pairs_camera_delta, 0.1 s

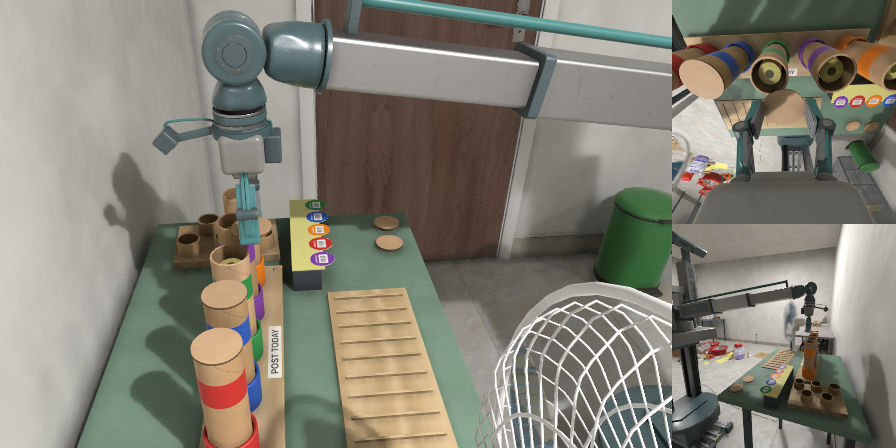R -114 -2 720, 0 86 52, -9 -51 85, 52. Base. Camera 599, 0 -86 -51

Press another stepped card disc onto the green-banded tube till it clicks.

position x=-27 y=+13 z=-16 rotation rx=-0.1 ry=-0.1 rz=+0.2 grip=-8 | base forward=+0 left=+0 turn_left=+0.0
